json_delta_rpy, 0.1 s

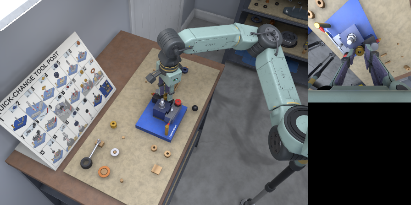R 672 -24 123, 0 -1 -100, 86 -51 0, 27. Base. Camera 421 551 906, 28 -53 -80, -87 -48 1

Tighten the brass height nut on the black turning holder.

{"arm": {"position": {"x": -0.2, "y": -0.2, "z": -0.5}, "rotation": {"roll": 0.0, "pitch": 0.0, "yaw": 11.4}}}
